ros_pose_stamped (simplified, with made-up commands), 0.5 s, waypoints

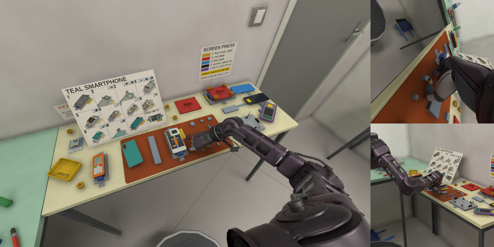R 455 -209 -1, 41 2 -91, -3 100 0, 14, tips 14 20 90, 14 59 91, 6 36 61, -8 34 54, -18 33 48. Base. Head -20 49. Camera 123 -30 581, 62 -23 -75, -34 -94 0
pose: {position: {x: 0.4555, y: -0.2093, z: -0.0008}, orientation: {x: -0.013, y: 0.978, z: 0.005, w: 0.208}}
gripper: {position: 0.0144}
thumb: {thumb_x: 0.0138, thumb_y: 0.0204, thumb_z: 0.0904}
index: {index_x: 0.0141, index_y: 0.0585, index_z: 0.0911}
middle: {middle_x: 0.0056, middle_y: 0.0362, middle_z: 0.0614}
ring: {ring_x: -0.0081, ring_y: 0.0341, ring_z: 0.0538}
little: {little_x: -0.0182, little_y: 0.0332, little_z: 0.0478}
base: {forward: 0.0000, left: 0.0000, turn_left: 0.000}
head: {pan: -0.352, tilt: 0.849}

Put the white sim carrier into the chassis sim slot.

pose: {position: {x: 0.4574, y: -0.2100, z: 0.0072}, orientation: {x: -0.014, y: 0.992, z: 0.002, w: 0.125}}
gripper: {position: 0.0098}
thumb: {thumb_x: 0.0138, thumb_y: 0.0232, thumb_z: 0.0894}
index: {index_x: 0.0145, index_y: 0.0545, index_z: 0.0901}
middle: {middle_x: 0.0055, middle_y: 0.0368, middle_z: 0.0579}
ring: {ring_x: -0.0080, ring_y: 0.0341, ring_z: 0.0513}
little: {little_x: -0.0172, little_y: 0.0332, little_z: 0.0478}
base: {forward: 0.0000, left: -0.0001, turn_left: 0.000}
